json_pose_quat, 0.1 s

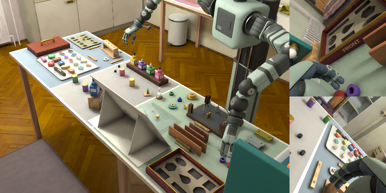R 473 -485 116, 9 -2 -100, 99 -8 9, 24, tips 12 21 105, 20 57 106, 5 58 106, -8 34 55. L 474 532 49, 0 0 -100, -75 -66 0, 36, tips 12 -15 105, 20 -63 105, 6 -63 105, -8 -33 56. Base. Camera 1170 1243 942, -35 -75 -56, -91 42 0
{"right": {"position": [0.473, -0.485, 0.116], "rotation": [0.040, 0.734, 0.677, 0.026], "gripper": 0.024, "thumb": [0.012, 0.021, 0.105], "index": [0.020, 0.057, 0.106], "middle": [0.005, 0.058, 0.106], "ring": [-0.008, 0.034, 0.055]}, "left": {"position": [0.474, 0.532, 0.049], "rotation": [0.001, -0.911, 0.412, 0.001], "gripper": 0.036, "thumb": [0.012, -0.015, 0.105], "index": [0.020, -0.063, 0.105], "middle": [0.006, -0.063, 0.105], "ring": [-0.008, -0.033, 0.056]}, "base": [0.000, 0.000, 0.000]}

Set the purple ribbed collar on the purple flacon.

{"right": {"rotation": [0.039, 0.734, 0.677, 0.026], "gripper": 0.025, "middle": [0.005, 0.059, 0.106]}, "left": {"position": [0.479, 0.536, 0.041], "thumb": [0.012, -0.015, 0.104], "ring": [-0.008, -0.033, 0.055]}}
